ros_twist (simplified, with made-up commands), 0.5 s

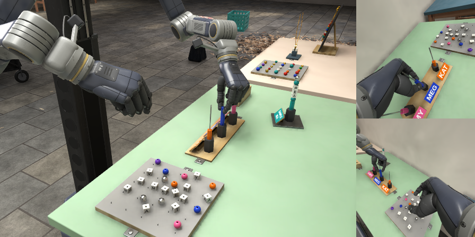R 449 -341 204, -1 41 -91, 92 35 15, 18, tips 15 24 125, 15 70 126, 6 43 75, -10 40 66, -22 39 60. L 522 -19 90, -12 -15 -98, -85 52 3, 3, tips 16 -33 124, 16 -56 126, 7 -45 62, -10 -43 56, -22 -42 51. Base. Camera 824 -792 487, -45 76 -47, 86 51 0

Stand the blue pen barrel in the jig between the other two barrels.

right_twist: {linear: {x: 0.000, y: 0.000, z: 0.000}, angular: {x: 0.00, y: 0.00, z: 0.00}}
right_gripper: {position: 0.018}
right_thumb: {thumb_x: 0.000, thumb_y: 0.000, thumb_z: 0.000}
right_index: {index_x: 0.000, index_y: 0.000, index_z: 0.000}
right_middle: {middle_x: 0.000, middle_y: 0.000, middle_z: 0.000}
right_ring: {ring_x: 0.000, ring_y: 0.000, ring_z: 0.000}
right_little: {little_x: 0.000, little_y: 0.000, little_z: 0.000}
left_twist: {linear: {x: 0.000, y: 0.000, z: -0.052}, angular: {x: 0.00, y: 0.00, z: 0.00}}
left_gripper: {position: 0.000}
left_thumb: {thumb_x: 0.000, thumb_y: 0.000, thumb_z: 0.000}
left_index: {index_x: 0.000, index_y: 0.000, index_z: 0.000}
left_middle: {middle_x: 0.000, middle_y: 0.000, middle_z: 0.000}
left_ring: {ring_x: 0.000, ring_y: 0.000, ring_z: 0.000}
left_little: {little_x: 0.000, little_y: 0.000, little_z: 0.000}
cmd_vel: {linear: {x: 0.000, y: 0.000}, angular: {z: 0.000}}
